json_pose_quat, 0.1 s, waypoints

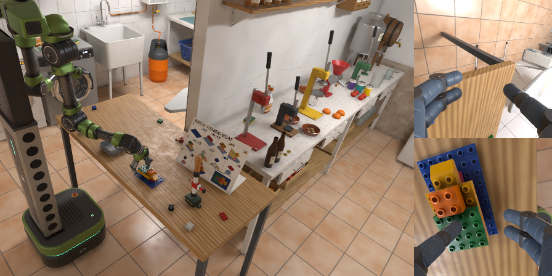R 287 -568 70, 3 0 -100, -100 9 -3, 52, tips 0 -35 145, 12 34 146, -12 34 146. L 507 420 140, 62 -15 -77, 78 1 62, 51, tips 0 35 145, 12 -34 147, -12 -34 146. Base. Camera -485 -1644 1259, 63 52 -58, 69 -71 12
{"right": {"position": [0.287, -0.568, 0.070], "rotation": [0.013, -0.673, 0.739, -0.012], "gripper": 0.052, "thumb": [0.000, -0.035, 0.145], "index": [0.012, 0.034, 0.146], "middle": [-0.012, 0.034, 0.146]}, "left": {"position": [0.507, 0.420, 0.140], "rotation": [0.283, 0.680, 0.651, 0.183], "gripper": 0.051, "thumb": [0.000, 0.035, 0.145], "index": [0.012, -0.034, 0.147], "middle": [-0.012, -0.034, 0.146]}, "base": [0.000, 0.000, 0.000]}

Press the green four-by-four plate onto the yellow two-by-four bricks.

{"right": {"position": [0.289, -0.569, 0.076], "rotation": [-0.002, -0.677, 0.736, 0.000], "thumb": [0.000, -0.035, 0.147], "index": [0.012, 0.034, 0.147], "middle": [-0.012, 0.035, 0.146]}, "left": {"position": [0.508, 0.419, 0.140], "rotation": [0.282, 0.679, 0.653, 0.182], "thumb": [0.000, 0.034, 0.146]}}
